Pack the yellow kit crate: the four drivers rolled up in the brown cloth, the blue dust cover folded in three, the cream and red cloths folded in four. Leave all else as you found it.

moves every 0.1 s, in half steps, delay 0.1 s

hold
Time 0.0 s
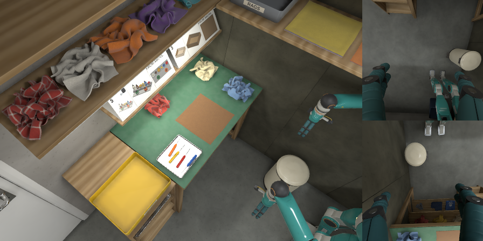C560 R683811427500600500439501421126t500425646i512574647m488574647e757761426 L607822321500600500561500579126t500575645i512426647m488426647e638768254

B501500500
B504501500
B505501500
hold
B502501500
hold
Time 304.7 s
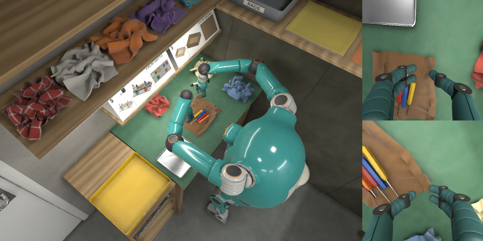C560 R540843503500600500470500595026t500478645i512521647m488521647e613777503 L512844455499600501420499560024t500521646i512480647m488480647e498781382

R532492496500536500500t500499500i500501500m500501500 L526496501
R535492496498538499500 L530496502500504500500
R538494495498538499500 L532496503500506500500
R540492496500536500500 L532496503
R541492495500536500500t500499500m500501500 L533494502498504499500
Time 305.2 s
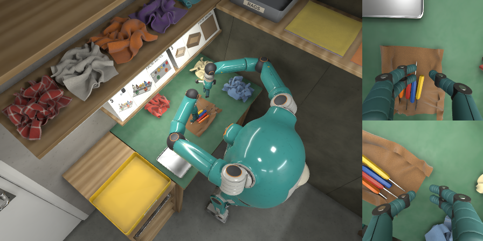C560 R549841502500600501505499600027t500477645i512522647m488522647e622776505 L520842456499600501423499564024t500521646i512480647m488480647e500781384

R543492494498536499500 L536494501498506499500
R545492496498536499500 L538496502i500499500m500499500
R547494497500536500500 L539496504500504500500
R548494495500536500500i500501500 L539496504500506500500
R549492493500536500500 L542496503
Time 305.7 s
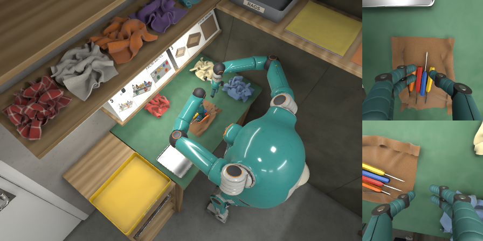C560 R562839501500600501538499592029t500476645i512522647m488522647e634773506 L530841457500600500426500567025t500521646i512479647m488479647e503781387

R546492494500536500500 L539496504500504500500
R538494495498530499500 L532496503
R530496497498520499500 L523498502500502500500
R516498499500510500500 L512500501501502498500
hold
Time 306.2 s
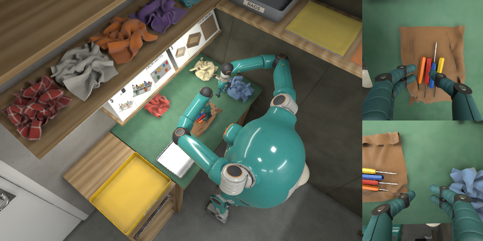C560 R572837499500600501561500579029t500476645i512523647m488522647e645769506 L539840457500600500428500569025t500521646i512479647m488479647e506781390

L500500500500500500500
hold
L501502498t500499500i500501500m500501500
L500514493i500502500m500502500
L498526486500498500500t500496500i500504500m500504500
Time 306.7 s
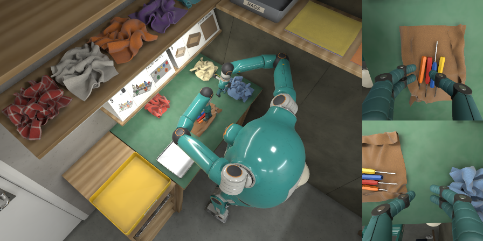C560 R572837499500600501561500579029t500476645i512523647m488522647e646768506 L539840457500600501428500569024t500521646i512479647m488479647e506781390

L499532484t500496499i500503499m500504499
L501532488498498499500t500497500i500503500m500503500
L501534496t500494498i500505498m500505498
L500534500t500500501i500501500m500501500
L500522500t500501500
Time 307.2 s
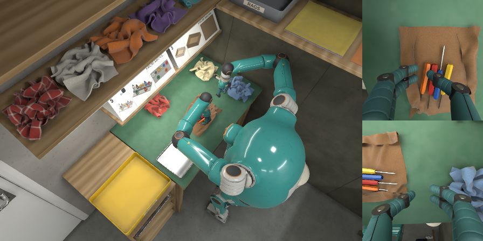C560 R572837499500600501561500579029t500476645i512523647m488522647e645769506 L539849454500600500427501568014t500516645i512485646m488485646e506785388

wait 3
Lm500499500
hold
L501502498
L501504498
L502504497500498503500
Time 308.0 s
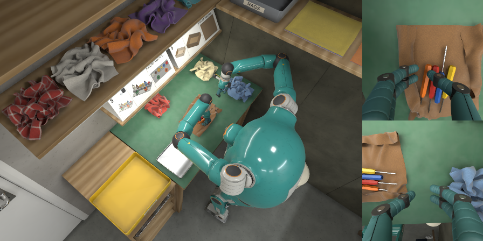C560 R572837499500600501561500579029t500476645i512523647m488522647e645768506 L539851454500600500427500568017t500518645i512484646m488484646e506787388

L504504498
L504506498500500500500
L501506498
L501506498
hold
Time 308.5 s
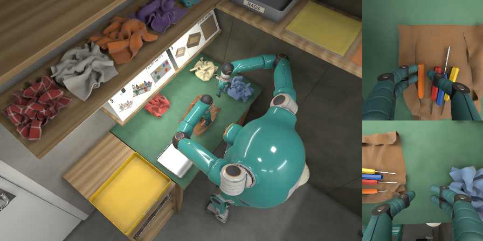C560 R572837499500600501561500579029t500476645i512523647m488522647e645769506 L540853453500600500426500568017t500518645i512484646m488483646e506788388

L503504500
hold
hold
hold
hold
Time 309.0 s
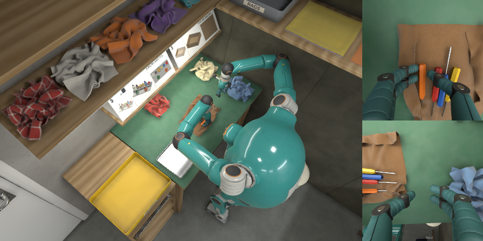C560 R572837499500600501561500579029t500476645i512523647m488522647e645769506 L540853453500600500426500568017t500518645i512484646m488483646e506788388

Lt500496500i500504500m500504500
hold
Lt500496500i500504500m500504500
Lt500496500i500505500m500505500
Lt500501500
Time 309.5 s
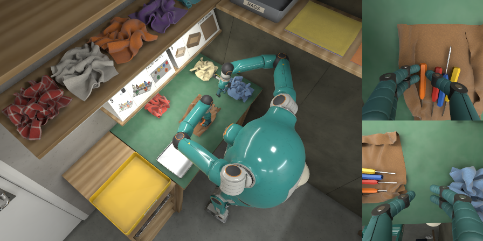C560 R572837499500600501561500579029t500476645i512523647m488522647e645768506 L540853453500600500426500568010t500514645i512487647m488487646e506788388

Lt500499500i500501500m500501500
Lt500496498i500502499m500502499
Lt500492497i500502498
Li500504498m500503498
Lm500504498
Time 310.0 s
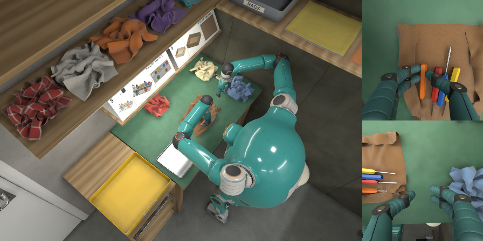C560 R572837499500600501561500579029t500476645i512523647m488522647e645769506 L540853453500600500426500568007t500513645i512488646m488488647e506788388

Lt500496499
hold
hold
Lt500498499i500502499m500502499
Lt500500499i500499500m500500501
